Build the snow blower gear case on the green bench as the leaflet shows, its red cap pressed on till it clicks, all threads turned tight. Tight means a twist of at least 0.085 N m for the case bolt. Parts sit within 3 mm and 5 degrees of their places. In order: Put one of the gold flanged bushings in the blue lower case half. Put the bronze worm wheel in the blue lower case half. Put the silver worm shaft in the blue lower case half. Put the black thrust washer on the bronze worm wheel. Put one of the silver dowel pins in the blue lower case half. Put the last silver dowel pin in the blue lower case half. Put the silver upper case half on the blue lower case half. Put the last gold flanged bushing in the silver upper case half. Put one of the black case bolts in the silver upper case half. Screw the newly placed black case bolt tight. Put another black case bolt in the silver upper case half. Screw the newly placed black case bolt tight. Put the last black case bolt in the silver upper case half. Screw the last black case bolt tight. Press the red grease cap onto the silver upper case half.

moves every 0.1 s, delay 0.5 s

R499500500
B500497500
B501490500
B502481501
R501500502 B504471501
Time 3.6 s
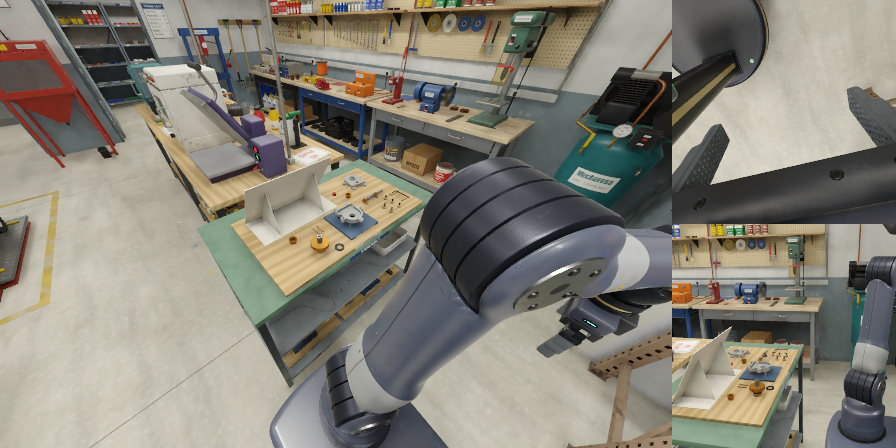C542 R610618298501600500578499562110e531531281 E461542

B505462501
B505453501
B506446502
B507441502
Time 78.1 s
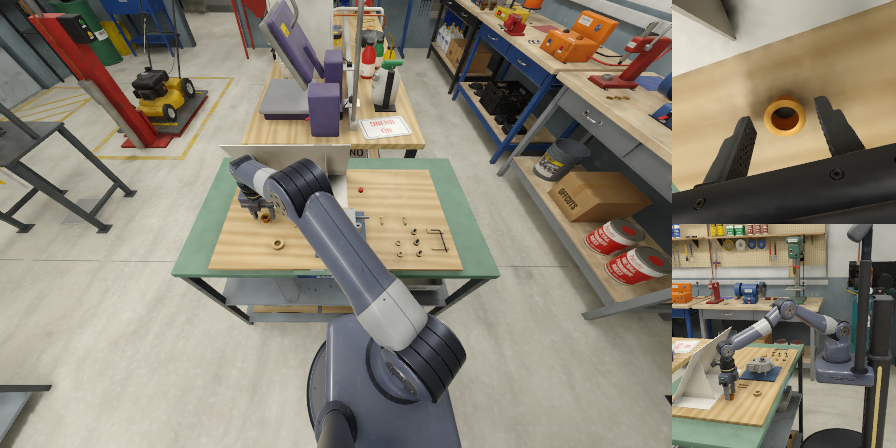C554 R431672380500600500600500498056e483576322 E500554

hold
hold
hold
R509486497
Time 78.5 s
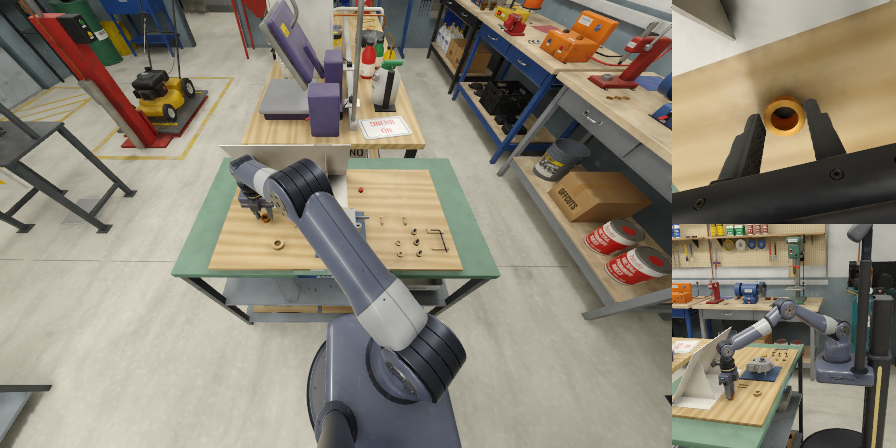C554 R431672380500600500600500498036e483576322 E500554

R519473495
R532467492
R542472488
R549475487
R549479487500500500500
R551480487
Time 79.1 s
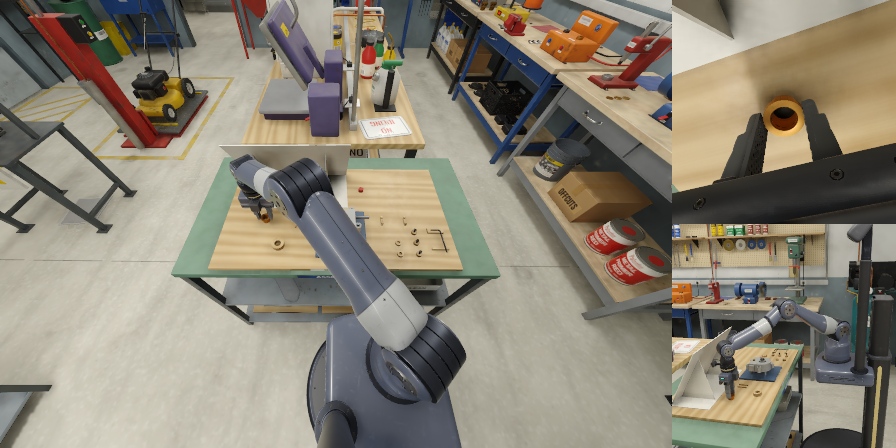C554 R433670379500600500600500498035e484574322 E500554

R551480487
R551481487
R550481486
R550481487
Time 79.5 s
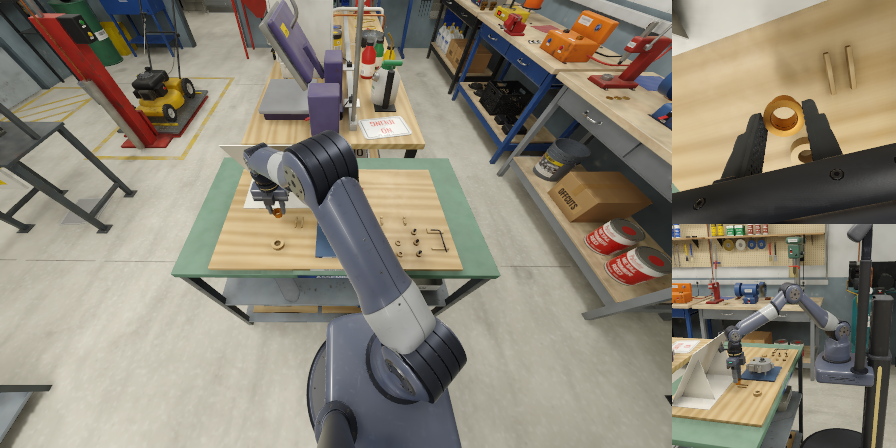C554 R449658375500600500600500498035e495557316 E500554

R551482487
R552486487499500500500
R549492487
R537505490
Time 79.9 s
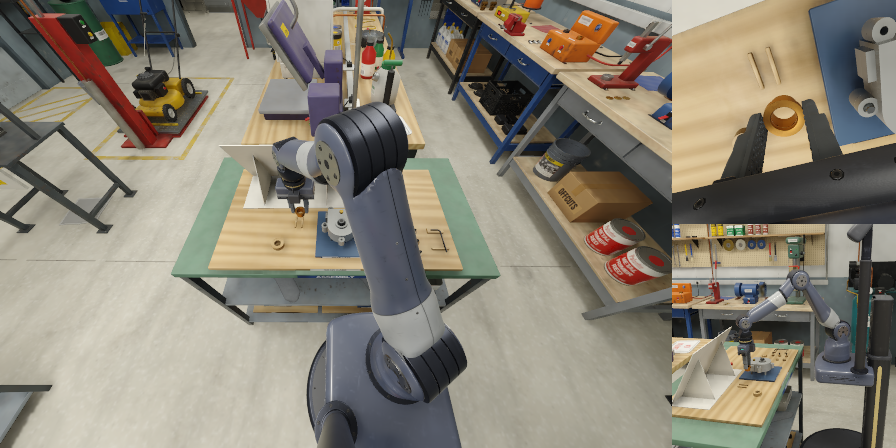C554 R471649370499600500600501498035e508544309 E500554

R521515495
R509513498
hold
hold
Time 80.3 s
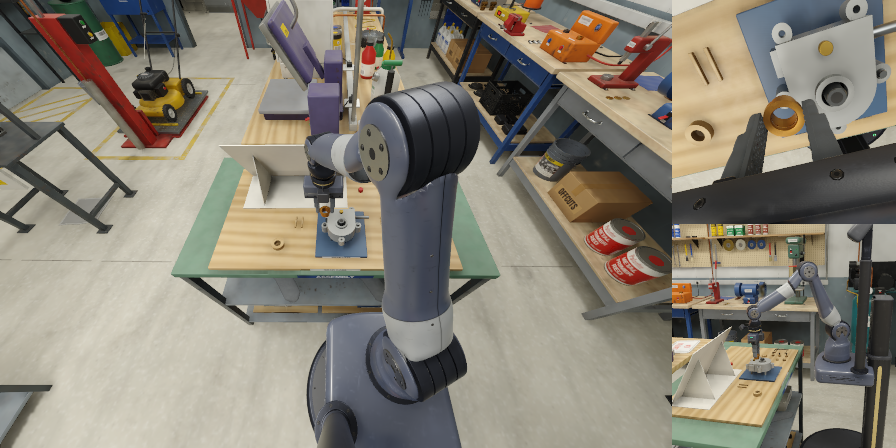C554 R492642365499600500600501498035e521535300 E500554

hold
R500499500
R499500501
R499501500
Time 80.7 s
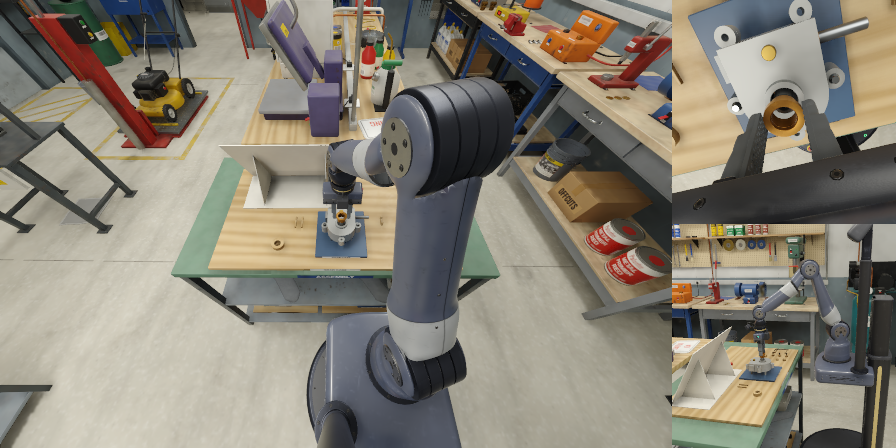C554 R503646362499600499600501498035e525534299 E500554

R500503500
R501504499
R501504499
R501504499
R501505499
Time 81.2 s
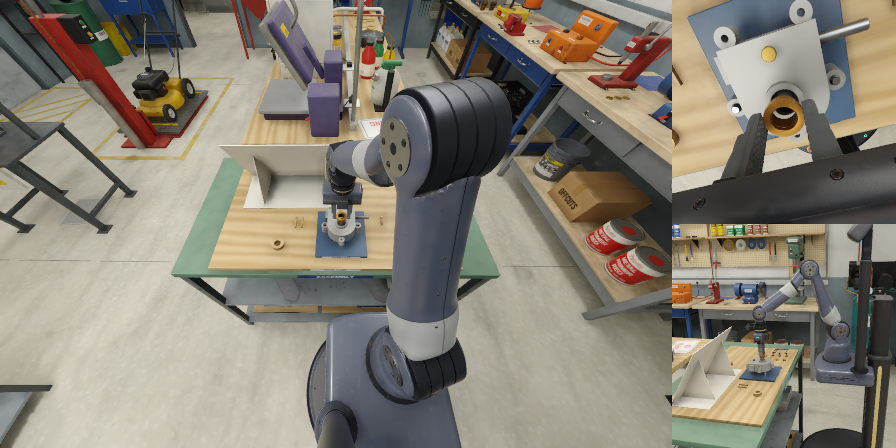C554 R503647362500600500600500498035e524534299 E500554

R501505499
R501505499
R500506500
R500507500
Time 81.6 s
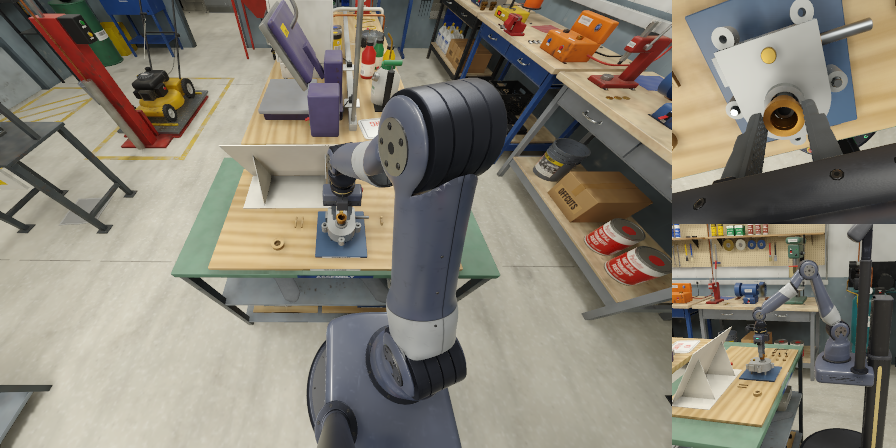C554 R503648362500600500600500498035e524534300 E500554

R500508500
R500507500
R500504500
hold
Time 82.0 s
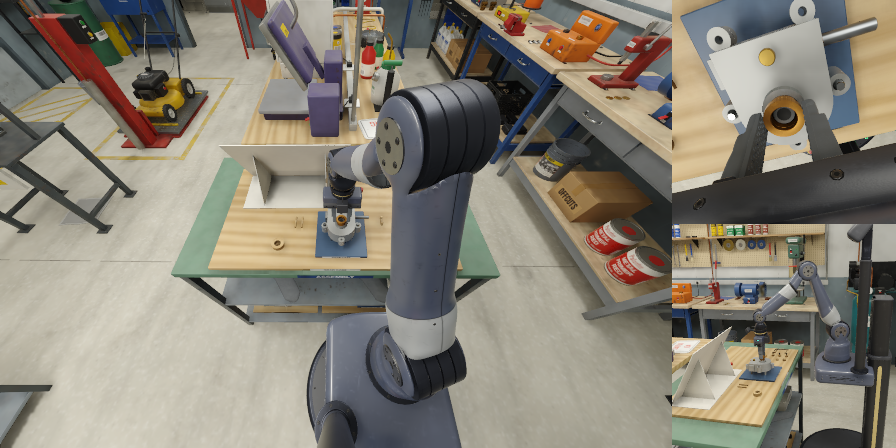C554 R503651362499600500600500498035e524535302 E500554

hold
R500501500500500501510
hold
hold
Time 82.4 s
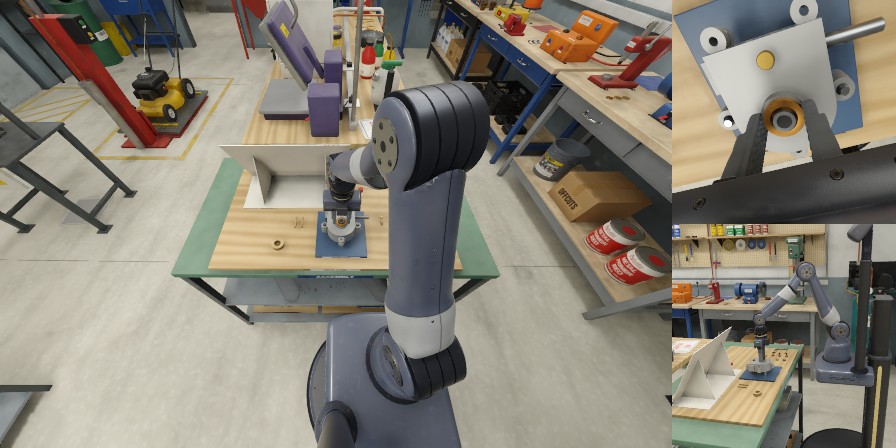C554 R503654362500600499600500498035e523536304 E500554

hold
R502493499
R504480498
R515476495
R533482489
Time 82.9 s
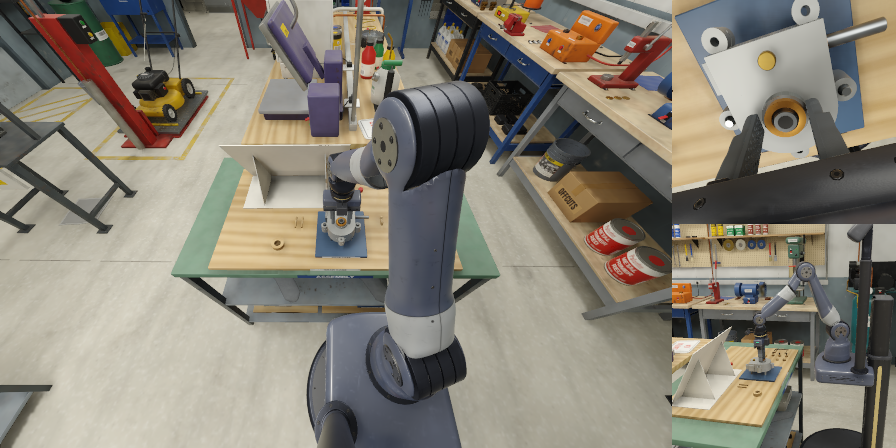C554 R503654362499600499600501498045e523536304 E500554

R545493485500500500481
R549502483
R550509483
R549510484
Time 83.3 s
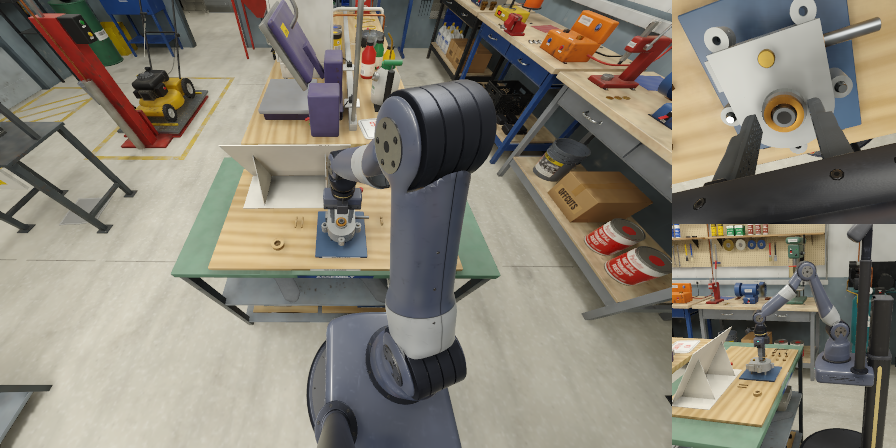C554 R503650362499600499600501498045e524535301 E500554

R548511485
R548511485
R549511484
R548511484
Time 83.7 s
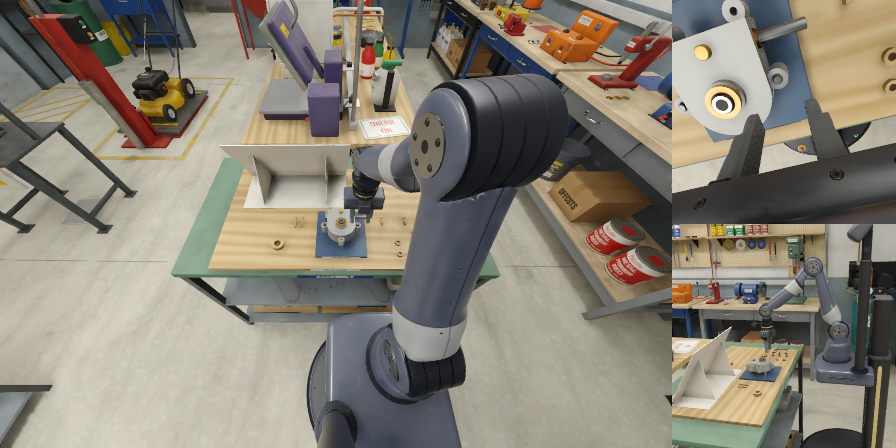C554 R521647357499600500600501498035e532531294 E500554

R547514485
R546518486501500499500
R539522488
R527524492500500499500
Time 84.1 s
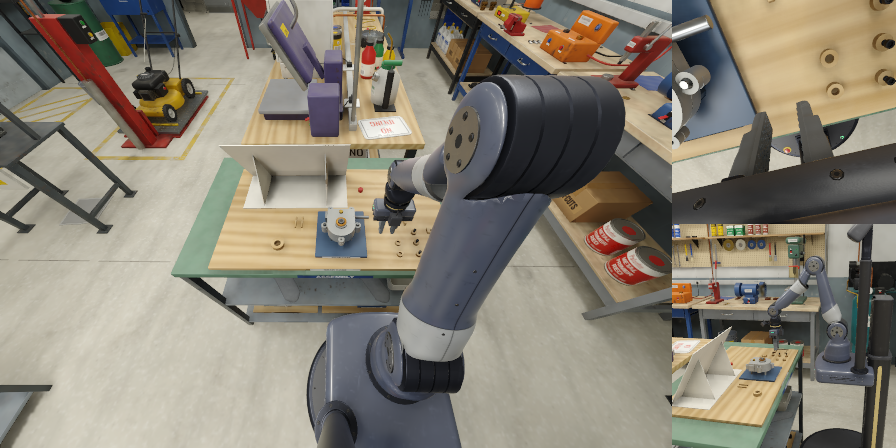C554 R542651350499600500600501498026e539530292 E500554

R514519496
R505509498
R501501499
hold
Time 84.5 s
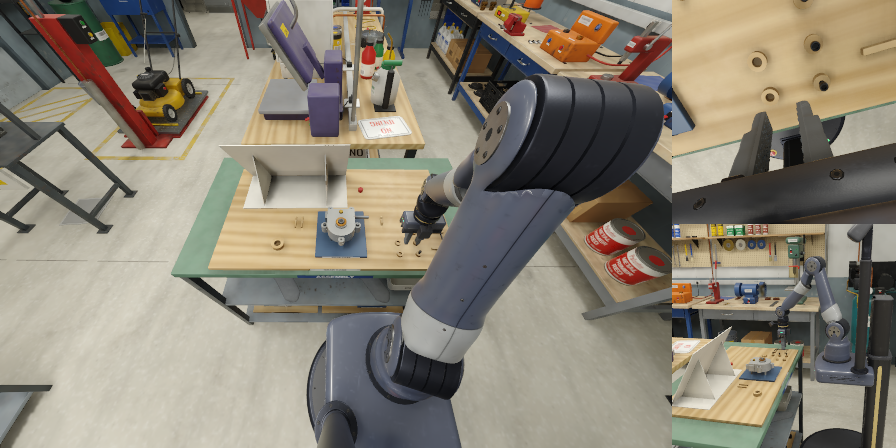C554 R562658343499600500600501498026e548531294 E500554

hold
hold
hold
R499500500
